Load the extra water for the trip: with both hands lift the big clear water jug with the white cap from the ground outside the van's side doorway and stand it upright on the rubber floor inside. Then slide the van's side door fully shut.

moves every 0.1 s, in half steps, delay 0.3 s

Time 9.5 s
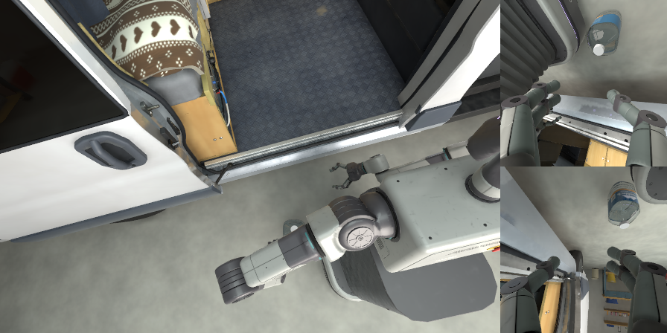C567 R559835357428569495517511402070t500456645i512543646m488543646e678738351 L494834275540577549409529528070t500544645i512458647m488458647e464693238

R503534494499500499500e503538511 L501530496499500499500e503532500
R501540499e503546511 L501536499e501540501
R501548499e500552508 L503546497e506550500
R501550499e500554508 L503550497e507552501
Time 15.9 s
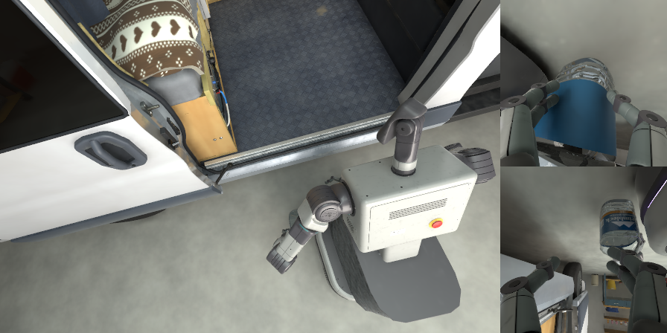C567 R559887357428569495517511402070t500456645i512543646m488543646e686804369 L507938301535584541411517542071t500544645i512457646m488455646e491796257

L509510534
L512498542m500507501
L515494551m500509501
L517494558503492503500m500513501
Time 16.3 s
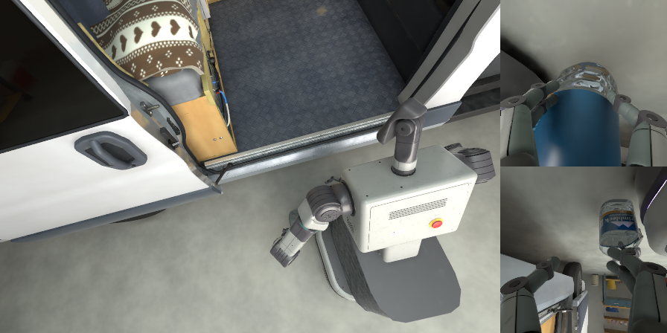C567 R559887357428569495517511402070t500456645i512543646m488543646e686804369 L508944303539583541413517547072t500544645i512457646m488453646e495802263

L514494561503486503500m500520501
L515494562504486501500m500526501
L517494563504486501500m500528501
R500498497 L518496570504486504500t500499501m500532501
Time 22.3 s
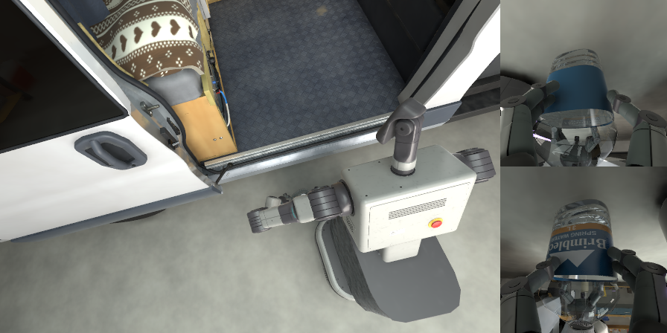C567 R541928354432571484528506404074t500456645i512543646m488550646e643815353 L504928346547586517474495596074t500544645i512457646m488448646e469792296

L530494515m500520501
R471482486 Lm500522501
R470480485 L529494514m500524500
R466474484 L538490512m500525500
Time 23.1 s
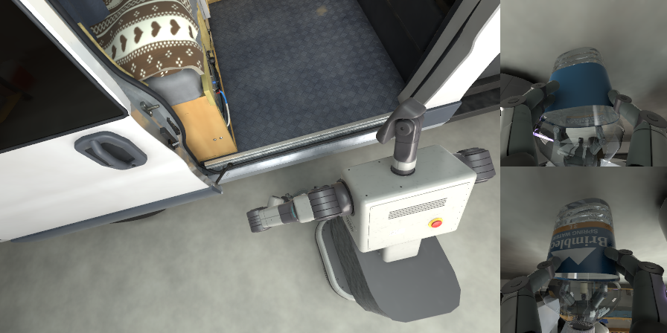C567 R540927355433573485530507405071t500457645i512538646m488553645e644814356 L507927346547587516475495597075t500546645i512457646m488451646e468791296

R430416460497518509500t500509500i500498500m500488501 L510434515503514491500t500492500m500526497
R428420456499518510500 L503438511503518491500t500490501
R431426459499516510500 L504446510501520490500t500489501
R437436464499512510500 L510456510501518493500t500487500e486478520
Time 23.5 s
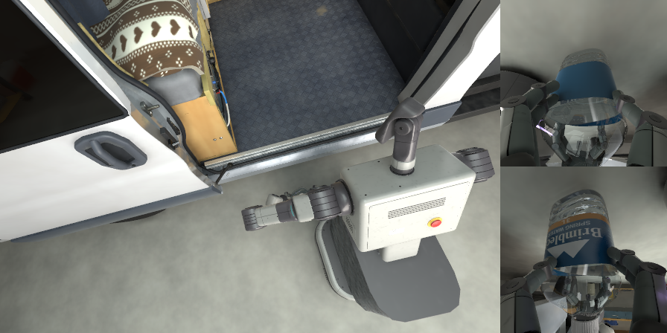C567 R537920354433573490522506403080t500451645i512542646m488556646e648815357 L505921346546588515478495597078t500550645i512457646m488455647e463785297

R444446474500508508500 L517464511501514493500t500486500m500523496
R454456481 L528476508503508491500t500485500
Lt500485500
Re483500489 Lt500484499m500525496
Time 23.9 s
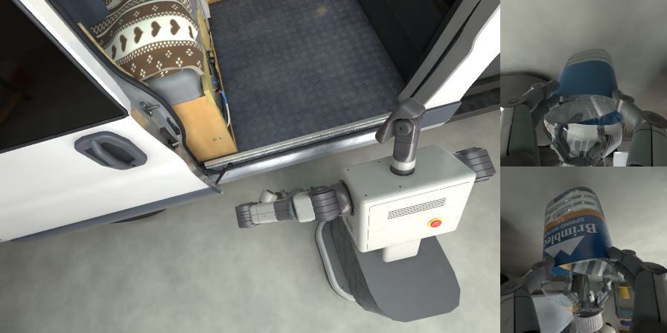C567 R530910349432573501506506400083t500448645i512542646m488553646e651817348 L497912346548588508491496599077t500550646i512457646m488456647e458777299

Lt500484499
R463468487 Lt500483498m500526495
R462466488 L537486505501504493500t500483498
R457452492500498511500 L535478504501506493500t500483498m500527495
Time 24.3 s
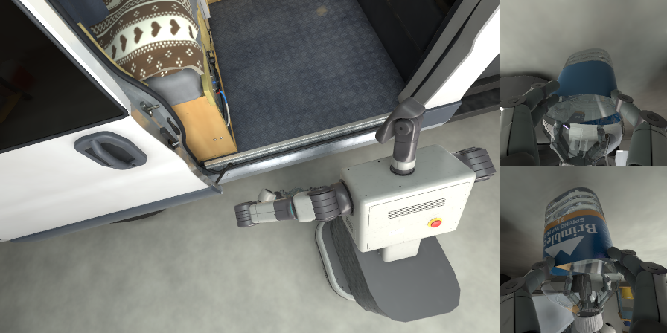C567 R529909348432574501504506400083t500448645i512543646m488553646e651818345 L497911346548587507492496600075t500548646i512457646m488455647e457775299

R453434497500500511500 L531464505501508493500t500483499m500528495
R446412498499504513500 L523440511500512494500m500529495
R441394498499508513500 L513418515499514496500t500482498
R439378500497510511500 L507398521499516496500t500481498
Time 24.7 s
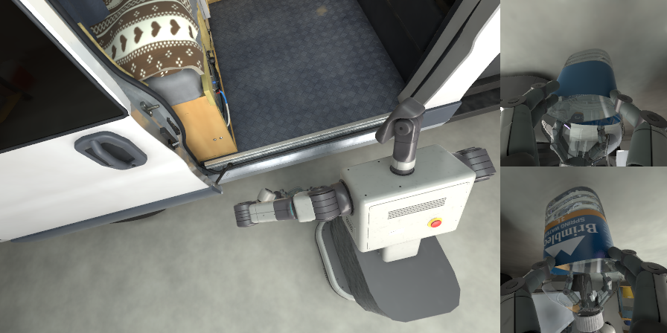C567 R528907349432573502503506400083t500449645i512544646m488554646e651818345 L496909346548587506493496600074t500547645i512457646m488454647e457775299

R443370501496512513500 L507390521499518496500m500529495
R451366502497512514500 L513386521499518496500t500480498
R458368504497512514500 L519386518499518496500m500530494
R465366505497512511500 L522384518499516496500t500479497
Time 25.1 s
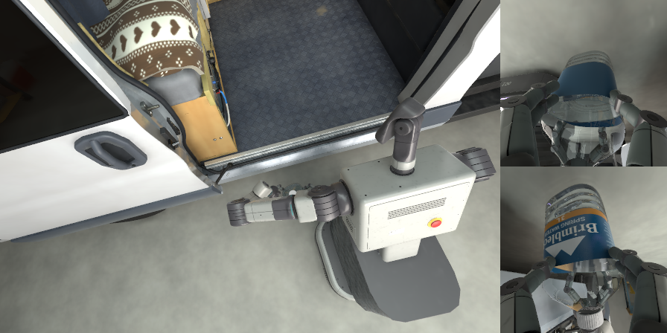C567 R523890350431572506495504400083t500449645i512544646m488555646e653817347 L491893350547588501502499600074t500547646i512457646m488455646e452764299

R470362505497512511500 L524380518499516496500m500531494
R476362505497510511500 L529380516497516497500
R483366506497510511500 L531380514497514497500t500478497
R489370506497510511500e487498510 L536384512499514496500m500532494
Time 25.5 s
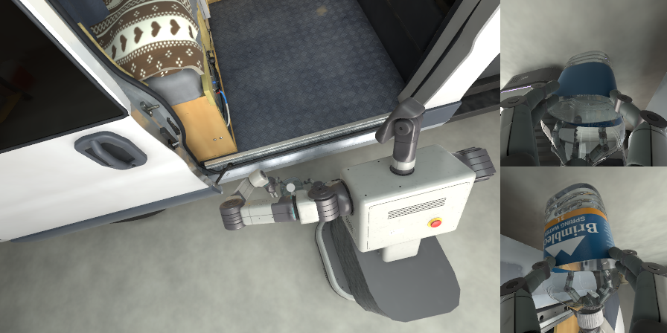C567 R520868351430571511485502401083t500449645i512544646m488555646e656817348 L488870354545589494512501599074t500546645i512457646m488455646e448751294

R493366507497510511500 L540380511499514496500
R499368507499510510500 L543380510499512496500t500478497
R503370506499510510500 L545382508497512494500m500533493
R504372507499508510500 L545384508497512494500
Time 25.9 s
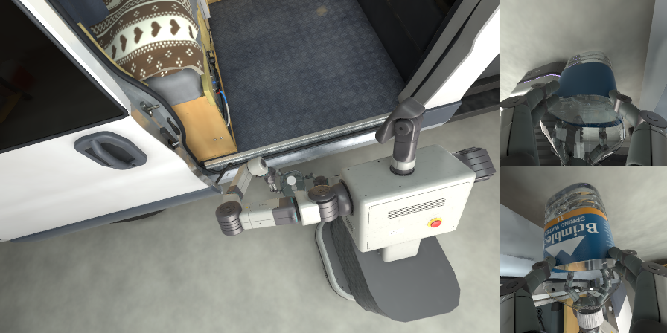C567 R521845352430570515478498403083t500449645i512544646m488555646e657817349 L490847358543589488520504598073t500545645i512457646m488455646e447742289

R507374510499508510500 L547384509497510497500t500478497
R510374515499508510500 L547382515497510497500t500478497m500533493
R510378521499508510500 L548384519496510496500
R510382529497508509500 L546388527497508494500t500478497
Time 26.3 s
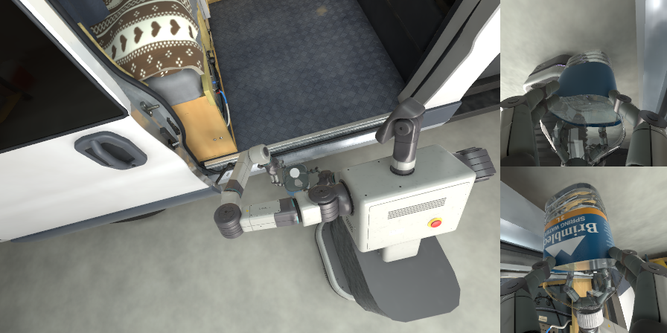C567 R526823352430569518472496404083t500449645i512544646m488555646e655817349 L494824360541589482527507596072t500545645i512457646m488456646e447737285

R509386539497508509500 L542392535497508494500m500534494
R507394548499506507500 L539398543496506496500m500534493e494508567
R507402554499506507500 L536406549497506497500
R503416555 L532420550m500534493
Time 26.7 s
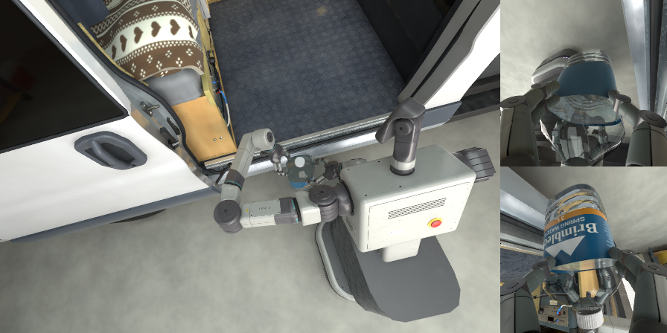C567 R530801357430569519467493406083t500449645i512544646m488555646e650817350 L499802366540589478532509594071t500545646i512457646m488456646e447737289

R501432554 L528436546499504496500t500477497
R498440557502502507500e468488522 L526444548m500534493
R497444561 L525448552
R496446574t500515499i500493500m500487500 L524450562501500496500
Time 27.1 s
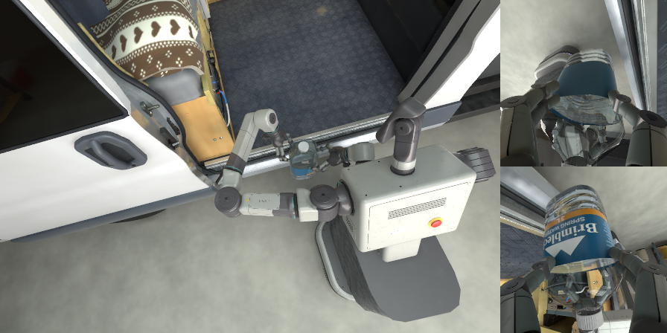C567 R534786367430569520465491407083t500449645i512544646m488555646e642814355 L503786378538589475534512593071t500544646i512457646m488456647e446738303

R495448589t500516499i500492500m500486500 L521452576e517496583
R492454601500500506500 L522458587501498496500t500478496m500532493
R491460608502498507500t500518499i500490500m500484501 L519464593
R490466612502498507500e487474543 L519470599503498497500
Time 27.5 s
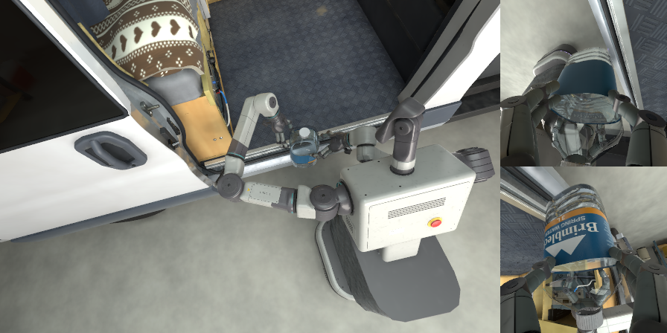C567 R535778381430568520465491407083t500449645i512544646m488555646e637811361 L504778392539588474534513593070t500544646i512457646m488458647e448740317

R487472612502496507500t500520499i500489500m500483501e485472541 L519476599503498497500
R485476608502496507500e487470543 L517482594503498497500m500531493
R485478602503496506500t500522498i500487499m500482500e490468543 L519486593504496496500
R485482596e491468541 L520490589
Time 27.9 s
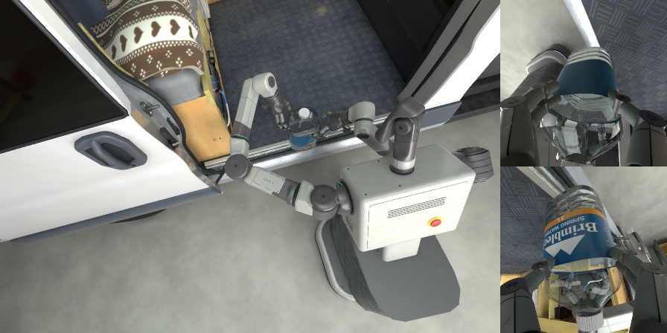C567 R535775401429568518467490406083t500449645i512544646m488555646e635807370 L503774411540588475531513594070t500544645i512457646m488458646e455738336

R483484589503496508500t500524498i500486499m500480500e491470538 L520492583503498497500m500531494
R483490584e491472536 L523496577503498497500
R485494577502498507500t500526498i500485499m500480500e489472531 L523500572506498497500
R484496563503498506500t500527498i500484499m500479500 L524504559506498497500t500479497
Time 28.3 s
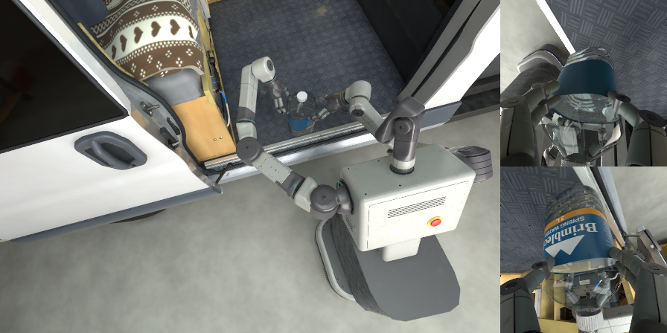C567 R534775426429569515470490405084t500448645i512544646m488554646e634801378 L502774435541588476528513595070t500544645i512457646m488458646e466737354

R483498550503498506500t500529498m500478500 L524508545m500531494
R484500537502498507500t500530497i500483499m500478500 L526510533503500497500
R484502529 L527512526m500530494
R485500519t500531496i500481498m500476499 L527512515
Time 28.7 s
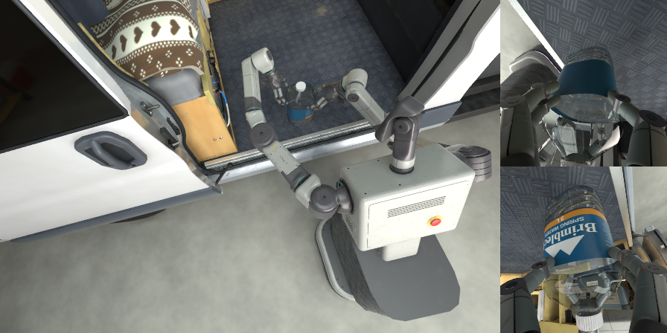C567 R534779442429569513473491404083t500448645i512543646m488554646e635797384 L502778450541588477525513596070t500544645i512457646m488458647e479735367

R483498509t500532496 L528508505
R483496503t500533496i500480498m500475499 L528508499
R484498499t500534495m500474499 L528508497
R487504499502500507500t500535495i500478497 L524510495
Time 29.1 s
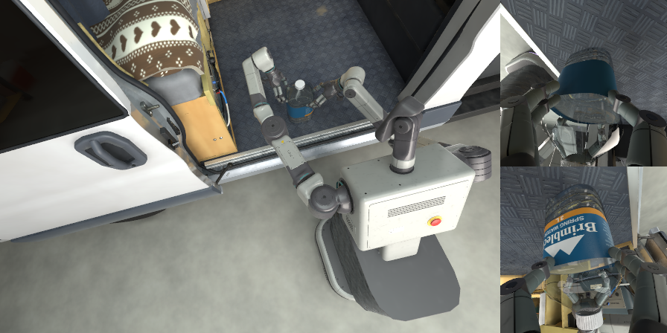C567 R534784448428569513474490404083t500448645i512543646m488554646e636795386 L501784456541588477524513596070t500544645i512457646m488458647e490736374

R487510502t500536495m500473499 L520514494503500497500t500480497
R484508502 L517514497
hold
R482504502 L516512498t500482498
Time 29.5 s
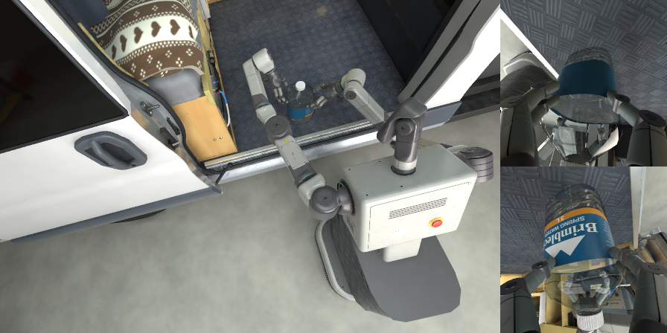C567 R535786448427567514474491404083t500450645i512545646m488555646e637796385 L502785456542588478525512596069t500542645i512457646m488456646e493736376

hold
R483502500i500475497m500470499 L514510497t500484499i500498501m500531495
R496500499499500501500t500531496i500479498m500474499 L506502497506500503500t500487499i500497500m500529495
R507496496500500500500t500527498i500482499m500477500 L493494499510500504500t500488499i500497500m500528496
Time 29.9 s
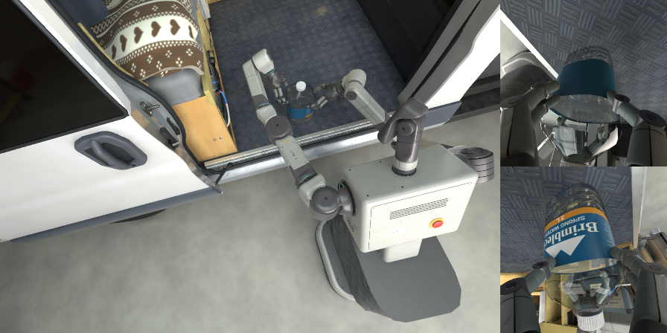C567 R535787448427567514474491404084t500450645i512546646m488555646e638797384 L502786456543588479524512596069t500542645i512457646m488456646e494737376

R511496494t500524498i500484499m500479500 L486492500516500504500t500489499
R513494493t500519499i500488500m500483501 L487488502520500505500t500496500m500518498
R517494491t500508500i500497500m500489501e504504493 L487478499520498505500t500511501m500506499
R525494488t500501500i500504500m500492500e510508490 L483468495518498504500t500515501m500496501
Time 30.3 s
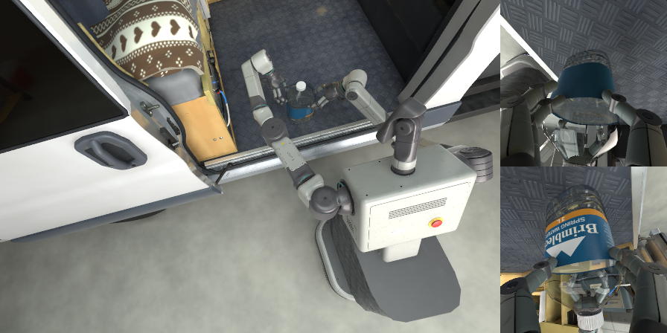C567 R536787448427567514474492404081t500452645i512544646m488554646e639798384 L500786457542589481524509597060t500536645i512455646m488465645e490737374

R542496485t500503500i500498500m500490500e525512488 L483440492511500503500t500513500m500479503
R552502478t500491501i500508501m500498500e535520481 L484410488t500507500m500476503
R545510462494498506500t500488500i500511500m500504500 L494402477501504504500m500480501
R523512467i500511500 L501444479500506506500m500489500
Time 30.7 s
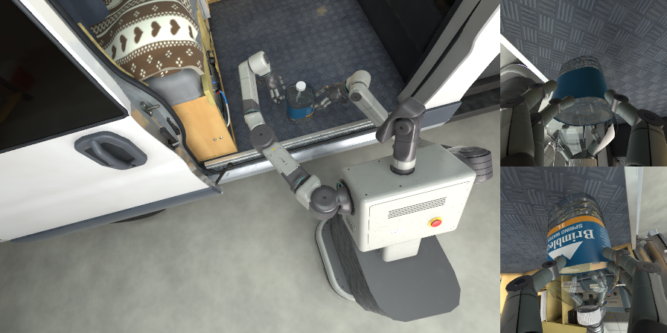C567 R540787446427567514474491404058t500464645i512536646m488543647e641800383 L496782457539592494524496597060t500543646i512454646m488478644e479737367

Rt500494500 L503480489
L503498497500500500500
hold
hold
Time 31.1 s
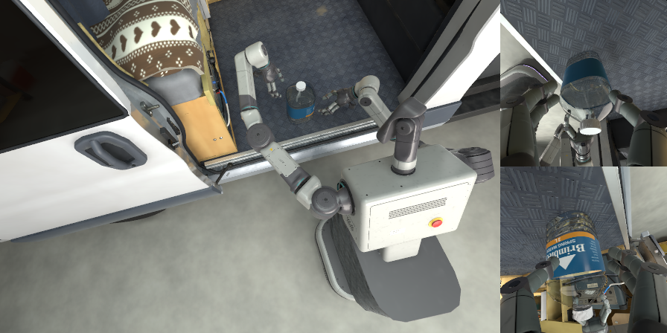C567 R548789440425565512475488404072t500455645i512544646m488544647e647805377 L494767455536593495526495596075t500547646i512454646m488456646e476729364

R507506476494498506500 L507486481501504504500
R510522455489496512500 L511476466503510508500
R514534433483496517500 L515468450502516513500
R514538419479494522500e527542417 L519466440502518516500
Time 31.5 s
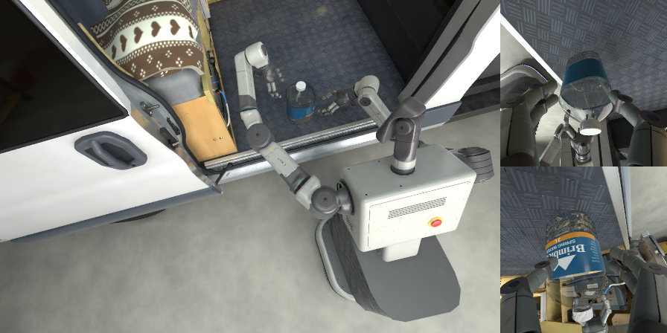C567 R547789440425565511475488404076t500453646i512546646m488546647e647805377 L494767455536593495526495596076t500547646i512454646m488454647e476729364

R512544412478494523500e525540408 L518476435503520517500
R509546406476494525500e526534403 L520486430503522517500
R508546408476492525500e528526405 L521496429503520517500
R508546408475492523500e526518406 L520500430503520517500
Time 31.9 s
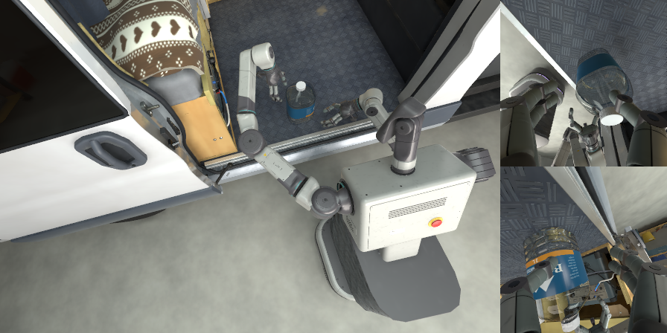C567 R549797424416555500482472406076t500453646i512546646m488546647e652812364 L497761443525597493538496592076t500547646i512454646m488454647e469727357

R509548406474494522500e528510405 L517504430505520515500
R509548406475496520500e528504405 L514508433504518513500
R511546408475498517500e528498408 L509512439506514508500
R514548408473500516500e526492409 L506518442506512506500
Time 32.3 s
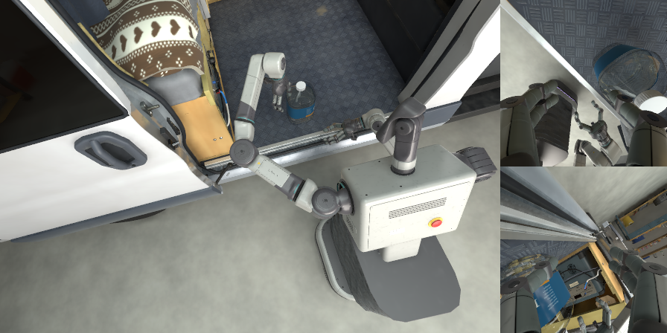C567 R551808403408537487493453412076t500453646i512546646m488546647e658819341 L500761428511599494553499585076t500547646i512454646m488454647e461726347

R517546408473500513500e527486412 L500522448507510504500
R519546408472502509500e528480416 L496526452508508500500
R522546408473504505500e529474417 L491532455510506496500
R524546409472506503500e528468419 L486538459510504493500
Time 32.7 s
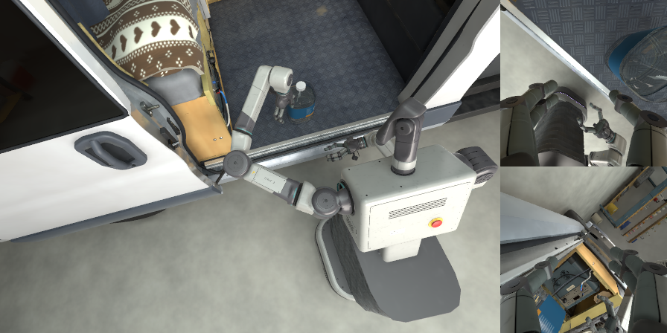C567 R553818383404522481501436423076t500453646i512546646m488546647e665818319 L501765415505600498561498579076t500547646i512454646m488454647e455727337

R525544413472506501500e525466425 L482542466513500490500
R525538425474506498500e539468448 L481540474511498488500
R521528440480506498500e548476476 L483534481508498489500
R518518459486504497500e535482487 L488524489505498491500
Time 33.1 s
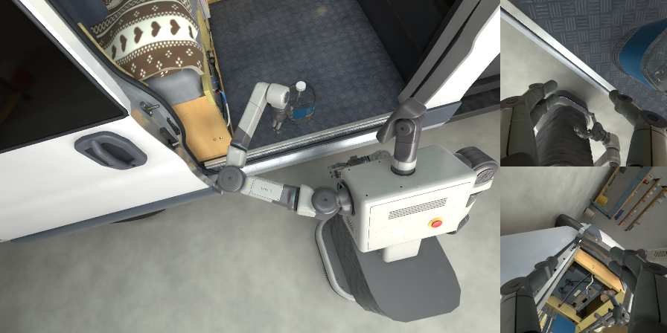C567 R556827365403514481501423436076t500453646i512546646m488546647e671812299 L499772407507600505564492576076t500547646i512454646m488454647e449731323

R509510479 L493512496504498496500
hold
R501498499
hold
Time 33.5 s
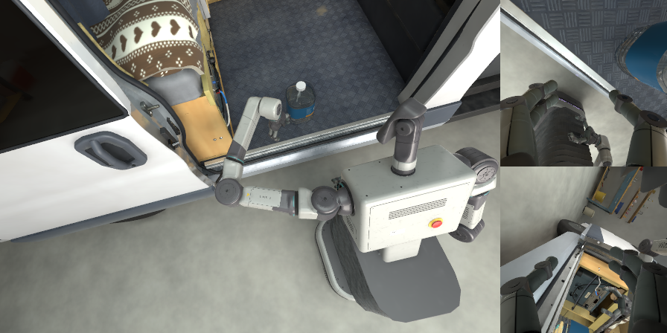C567 R561835352402513483497414450076t500453646i512546646m488546647e680806291 L495781403515598512562481576076t500547646i512454646m488454647e447734311

hold
R500492500e503500508 L503490497
R500484500e513496518 L503482497
R503478500e519488521 L503474497e504488504
R503472500e517478522 L503468497e506484503
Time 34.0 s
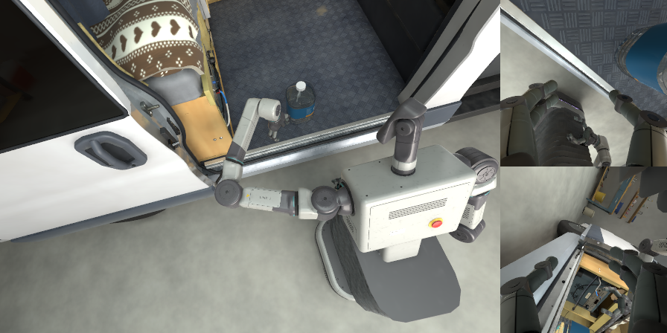C567 R561835351402513483497414450076t500453646i512546646m488546647e680805290 L495781403516598513561480577076t500547646i512454646m488454647e447734310

R500466500e515470520 L501462499e507472501
R501460499501500501500e512464520 L501458499501500501500e508460500
R503454500e513458518 L501454499e510456498
R501450499e512456517 L503448500e511454500
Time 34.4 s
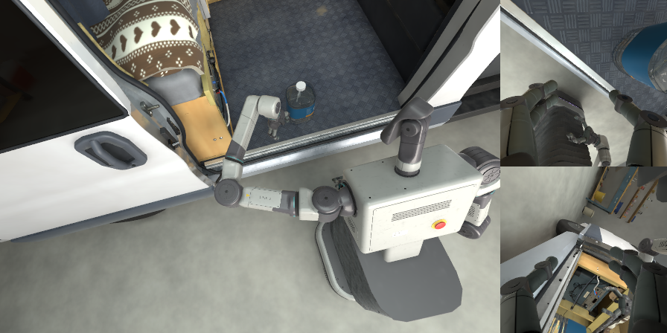C567 R561829352402513483497414449076t500453646i512546646m488546647e684802294 L495775402516598513561480576076t500547646i512454646m488454647e448731309

R500446500e509456514 L503444500e511454500
R501452499501500499500e506456511 L501450499e511456500
R501452501e504456510 L501454499e510454498
R501456501e502456510 L501456499e510454498
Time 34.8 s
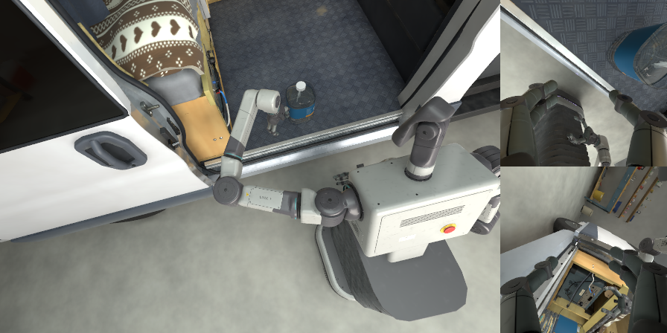C567 R561819352402513483498414449076t500453646i512546646m488546647e687793297 L495764402515598514561480576076t500547646i512454646m488454647e450721308

R501458499e500456508 L503456500e510456498
R503458497e500456506 L503456500e511456497
R503462497e499458504 L503460497e511458497
R501458499e499458507 L501460499e511458497
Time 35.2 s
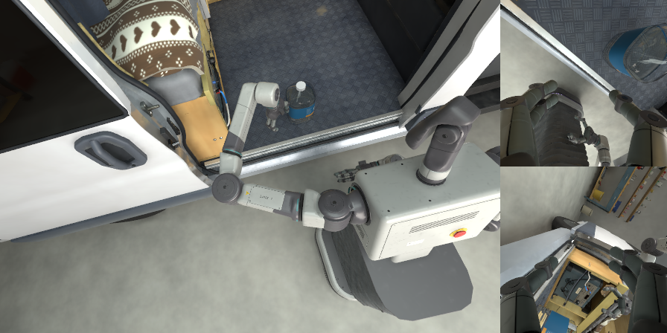C567 R561810352402514483497415448076t500453646i512546646m488546647e689783299 L495755402515598513561480576076t500547646i512454646m488454647e452711308

R501458499e497458506 L503460500e510458498
R501454499e499456504 L503454500e511456500
R501458499e496458504 L501456499e511458497
R503460500e496458504 L501460499e511460497
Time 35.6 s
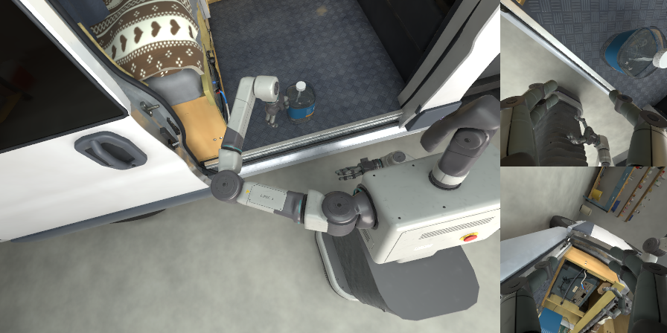C567 R561800352402514483497415448076t500453646i512546646m488546647e689773299 L495745402515598513561480576076t500547646i512454646m488454647e454701307

R501460501e496458504 L503460500e511458500
R501458499e497458503 L501458499e511458500
R501458499e497458503 L503456497e510460498
R501460499e497458503 L504458499e511460500
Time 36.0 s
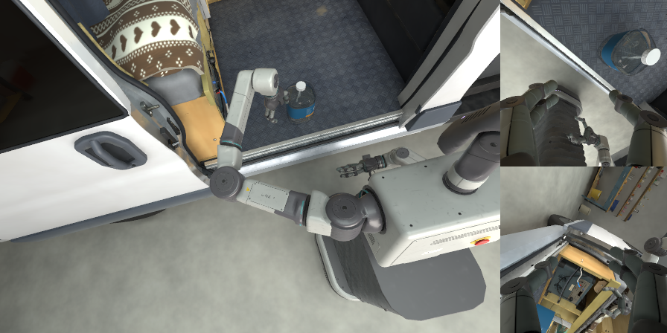C567 R561791352402513483497415448076t500453646i512546646m488546647e689763299 L495736402515598513561480576076t500547646i512454646m488454647e456691306

R501460499e496460501 L503460500e511460500
R503458500e496458501 L501460499e511460500
R503458500e496458501 L501456499e511458500
R501458499e496458501 L501456499e511458500
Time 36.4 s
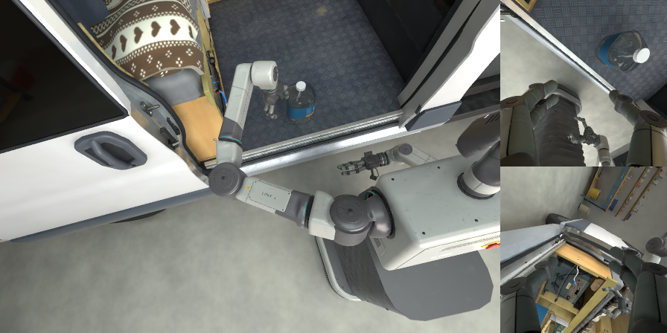C567 R561783352402513483497415448076t500453646i512546646m488546647e689754300 L495728402515598513561480576076t500547646i512454646m488454647e458682305

R503456497e497458500 L503456500e511460500
R503458497497500500500e497458500 L503460500e510462501
R501458499e496460501 L503458497e510460501
R501458499500500500500e496460501 L501458499500500500500e510462501
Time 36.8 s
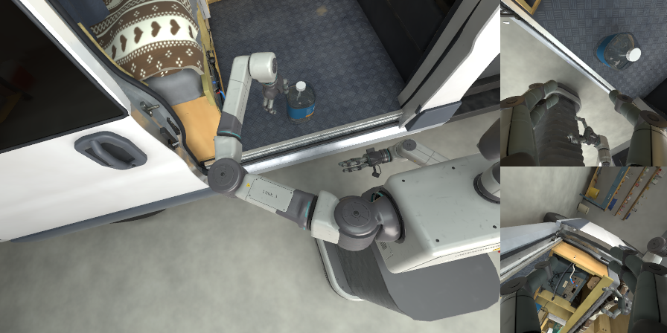C567 R561774352402513483497415448076t500453646i512546646m488546647e689745299 L495719402515598513561480576076t500547646i512454646m488454647e461673304

R501458499e497460500 L503458500e510462501
R501458499e497458500 L503458500e510460501
R503462497e496458501 L503460497e510462501
R503460497e494458500 L503460497500500500500e510462501
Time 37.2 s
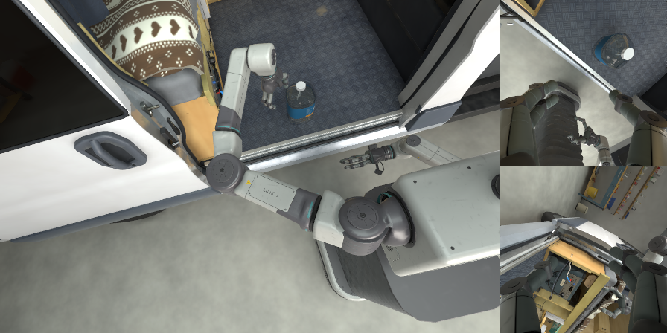C567 R561765352402513483497414449076t500453646i512546646m488546647e688736299 L495711402516598513561480576076t500547646i512454646m488454647e462664304

R501456499e496458499 L503456500e509458503
R503454500e496458501 L503456500e509458503
R503456500e497458500 L501456499500500500500e509460503
R501460499e494458500 L501458499e509462503
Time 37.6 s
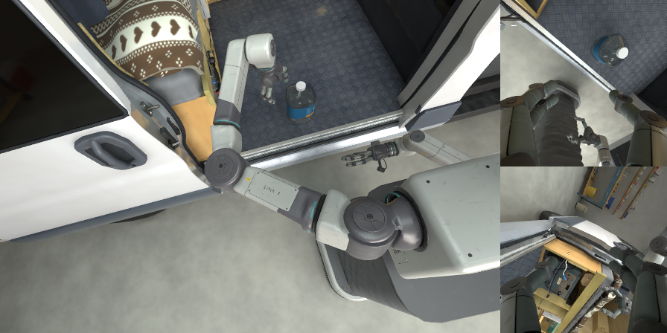C567 R561757351402513483497414449076t500453646i512546646m488546647e688726298 L495702402516598513561480576076t500547646i512454646m488454647e464655304

R501462499e494458500 L504460499e509462503
R503466497e493460499 L503468497e509464503
R503470497e493462499 L501472499e507468501
R501478499e494474500 L503478500500500500500e506478503
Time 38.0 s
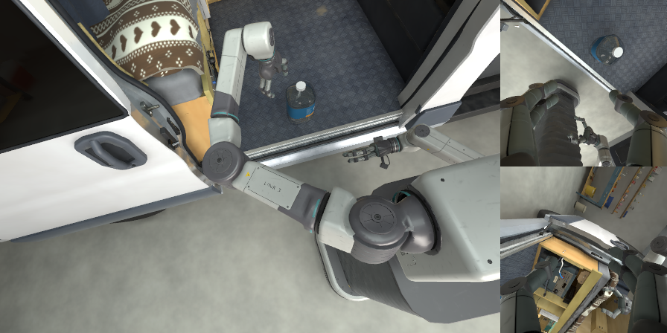C567 R561748351402513483497414449076t500453646i512546646m488546647e687717298 L495693403516598513561480576076t500547646i512454646m488454647e466646304

R503486500e496486501 L504486499
R503494500499500499500
hold
hold
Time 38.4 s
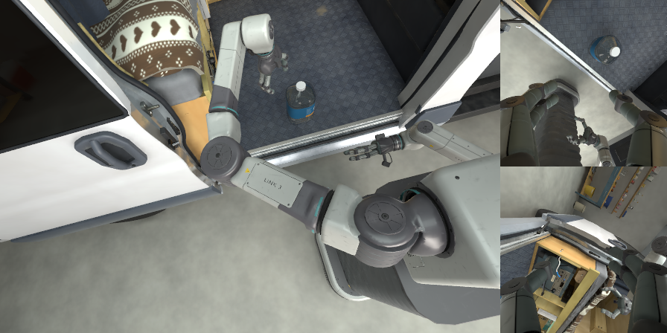C567 R561743351402513483497414449076t500453646i512546646m488546647e686709298 L495689403516598513561480576076t500547646i512454646m488454647e467639303

hold
hold
L487494482504500504500
L471494464511502508500
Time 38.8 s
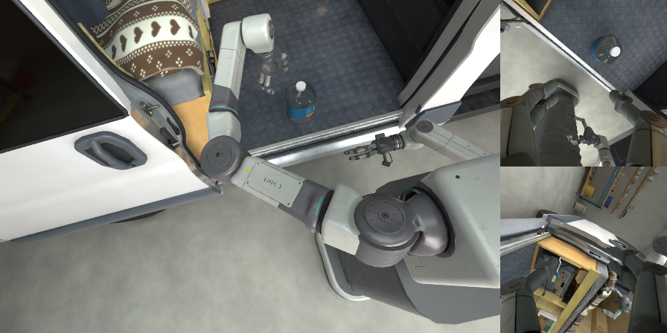C567 R561743351402514483497414450076t500453646i512546646m488546647e686709298 L495689403516598513561480576076t500547646i512454646m488454647e467639303

L452492446520502514500
L439492433524502518500
L432492424527502521500
L433490422527502521500
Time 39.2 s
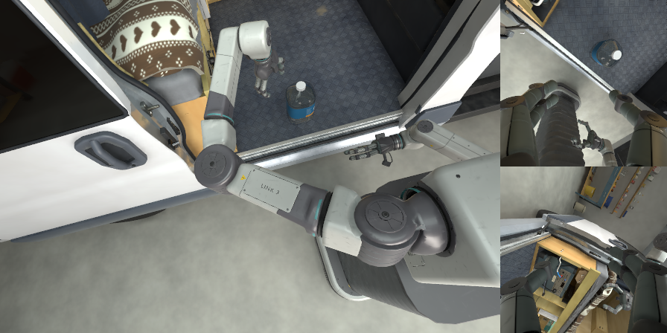C567 R561743351402514483497414450076t500453646i512546646m488546647e686709298 L491688399513598516562479575076t500547646i512454646m488454647e464638298

L433488422527502521500
L433486422527500521500
L435484421529500522500
L433484416529500522500
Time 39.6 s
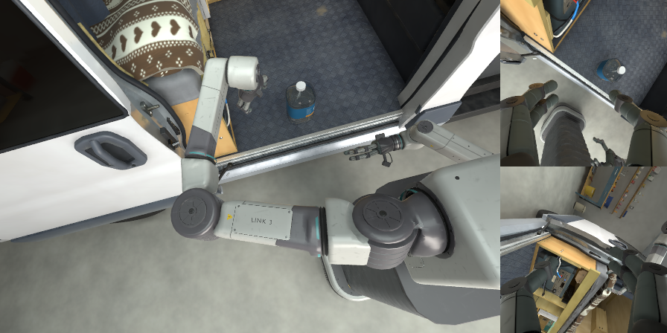C567 R561742351402514483497414450076t500453646i512546646m488546647e686709298 L474687382498592539567473569076t500547646i512454646m488454647e456634271

L435480415530500521500
L439478416529498519500
L440476415529496519500e552450394
L443474418529496519500e556460407
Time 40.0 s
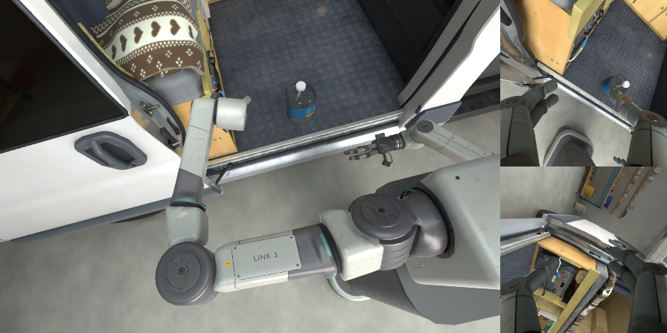C567 R561742351402514483497414450076t500453646i512546646m488546647e686709298 L458684365484580558572470562076t500547646i512454646m488454647e458623243

L442474419529498522500e559464415
L438474418529498522500
L435472421527498524500
L433472425525498524500
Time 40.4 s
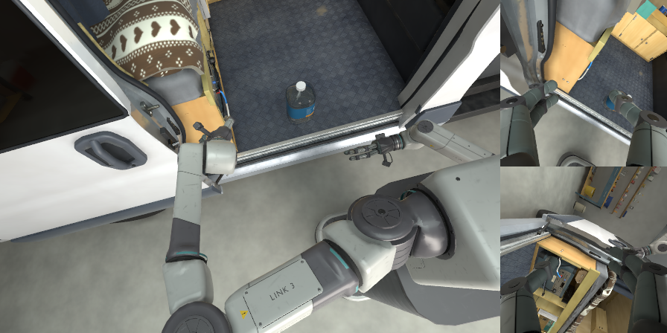C567 R561742351402514483497414450076t500453646i512546646m488546647e686709298 L444679348471562573575467557076t500547646i512454646m488454647e468612220

L431472428523500525500
L428474431522502526500
L427476435520502528500
L422476436519502529500
